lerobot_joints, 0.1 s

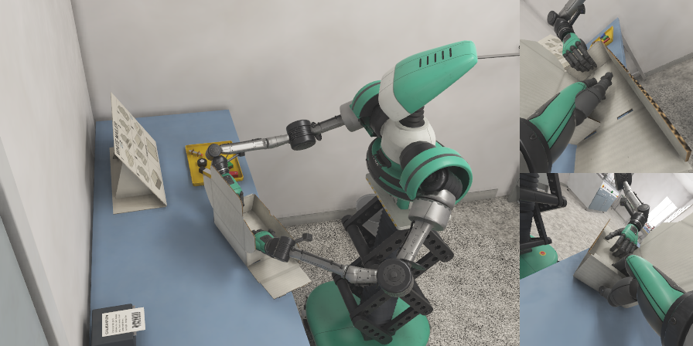R joints 57 19 -30 43 83 -100 -100, 539 -158 881, -6 20 -98, -32 93 21, 4, tips 17 39 123, 20 57 124, 4 58 124, -12 59 120, -28 60 109. L joints 46 39 -60 89 89 -46 -46, 484 35 845, 5 -22 -97, -28 93 -23, 0, tips 64 -95 80, 23 -80 105, 5 -85 111, -13 -78 106, -32 -69 91. Torso joints 302. Base. Camera 815 1210 2150, -20 -76 -62, -97 23 3
{"right_j1.pos": 57.2, "right_j2.pos": 18.8, "right_j3.pos": -30.0, "right_j4.pos": 43.2, "right_j5.pos": 82.8, "right_j6.pos": -99.8, "right_j7.pos": -99.6, "right_grip.pos": 4, "right_thumb_x.pos": 16.8, "right_thumb_y.pos": 39.3, "right_thumb_z.pos": 122.8, "right_index_x.pos": 20.2, "right_index_y.pos": 57.5, "right_index_z.pos": 124.5, "right_middle_x.pos": 4.4, "right_middle_y.pos": 58.1, "right_middle_z.pos": 123.8, "right_ring_x.pos": -11.9, "right_ring_y.pos": 59.3, "right_ring_z.pos": 120.4, "right_little_x.pos": -27.7, "right_little_y.pos": 60.4, "right_little_z.pos": 109.2, "left_j1.pos": 46.1, "left_j2.pos": 38.6, "left_j3.pos": -60.2, "left_j4.pos": 89.5, "left_j5.pos": 89.4, "left_j6.pos": -45.9, "left_j7.pos": -46.4, "left_grip.pos": 0, "left_thumb_x.pos": 64.1, "left_thumb_y.pos": -95.5, "left_thumb_z.pos": 79.7, "left_index_x.pos": 23.3, "left_index_y.pos": -80.5, "left_index_z.pos": 104.7, "left_middle_x.pos": 4.6, "left_middle_y.pos": -85.0, "left_middle_z.pos": 110.8, "left_ring_x.pos": -13.4, "left_ring_y.pos": -78.2, "left_ring_z.pos": 105.6, "left_little_x.pos": -31.8, "left_little_y.pos": -69.1, "left_little_z.pos": 91.5, "t1.pos": 301.6, "forward.pos": 0.0, "left.pos": 0.0, "turn_left.pos": 0.0}

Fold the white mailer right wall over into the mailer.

{"right_j1.pos": 55.9, "right_j2.pos": 21.6, "right_j3.pos": -36.2, "right_j4.pos": 54.3, "right_j5.pos": 78.7, "right_j6.pos": -96.0, "right_j7.pos": -91.0, "right_grip.pos": 0, "right_thumb_x.pos": 19.9, "right_thumb_y.pos": 75.0, "right_thumb_z.pos": 102.9, "right_index_x.pos": 19.7, "right_index_y.pos": 40.6, "right_index_z.pos": 116.8, "right_middle_x.pos": 4.1, "right_middle_y.pos": 51.8, "right_middle_z.pos": 120.9, "right_ring_x.pos": -11.6, "right_ring_y.pos": 58.1, "right_ring_z.pos": 119.9, "right_little_x.pos": -27.1, "right_little_y.pos": 56.5, "right_little_z.pos": 108.4, "left_j1.pos": 46.1, "left_j2.pos": 37.9, "left_j3.pos": -60.8, "left_j4.pos": 88.0, "left_j5.pos": 89.3, "left_j6.pos": -46.7, "left_j7.pos": -46.5, "left_grip.pos": 0, "left_thumb_x.pos": 64.1, "left_thumb_y.pos": -95.2, "left_thumb_z.pos": 79.7, "left_index_x.pos": 23.4, "left_index_y.pos": -79.9, "left_index_z.pos": 105.2, "left_middle_x.pos": 5.0, "left_middle_y.pos": -86.6, "left_middle_z.pos": 114.4, "left_ring_x.pos": -13.3, "left_ring_y.pos": -78.1, "left_ring_z.pos": 105.5, "left_little_x.pos": -31.7, "left_little_y.pos": -68.9, "left_little_z.pos": 91.4, "t1.pos": 301.3, "forward.pos": -0.1, "left.pos": 0.1, "turn_left.pos": 0.0}
